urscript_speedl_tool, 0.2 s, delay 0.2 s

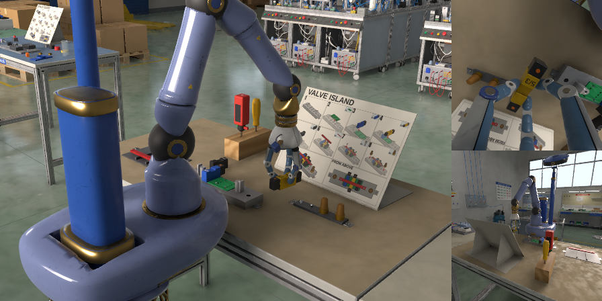R 165 593 1356, 2 100 0, -61 1 79, 29, tips 0 -22 150, 20 11 147, -19 12 148. Base. Camera 716, 0 36 93, 100 0 0

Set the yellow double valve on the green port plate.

speedl(in_tool([0.048, 0.279, 0.001, 0.00, 0.00, -0.15]), a=5)
rq_move(230)
set_thumb([0.000, 0.000, 0.000])
set_index([0.000, 0.000, 0.000])
set_middle([0.000, 0.000, 0.000])
set_base([0.000, 0.000, 0.00])
